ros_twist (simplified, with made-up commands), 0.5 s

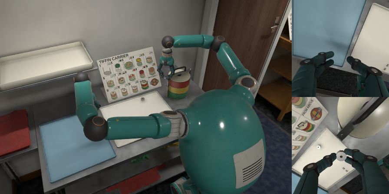R 502 -35 1015, -1 2 -100, -73 -69 0, 17, tips 0 -17 146, 12 17 146, -12 18 146. L 412 497 1006, 0 0 -100, 17 -98 0, 31, tips 0 25 145, 12 -24 146, -12 -24 147. Base. Camera -462 655 1844, 66 -37 -65, -50 -87 -1

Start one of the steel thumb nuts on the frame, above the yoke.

right_twist: {linear: {x: 0.046, y: -0.065, z: 0.041}, angular: {x: -0.01, y: 0.00, z: -0.24}}
right_gripper: {position: 0.002}
right_thumb: {thumb_x: 0.000, thumb_y: 0.000, thumb_z: 0.000}
right_index: {index_x: 0.000, index_y: 0.000, index_z: 0.000}
right_middle: {middle_x: 0.000, middle_y: 0.000, middle_z: 0.000}
left_twist: {linear: {x: 0.000, y: 0.000, z: 0.000}, angular: {x: 0.00, y: 0.00, z: 0.00}}
left_gripper: {position: 0.031}
left_thumb: {thumb_x: 0.000, thumb_y: 0.000, thumb_z: 0.000}
left_index: {index_x: 0.000, index_y: 0.000, index_z: 0.000}
left_middle: {middle_x: 0.000, middle_y: 0.000, middle_z: 0.000}
cmd_vel: {linear: {x: 0.000, y: 0.000}, angular: {z: 0.000}}
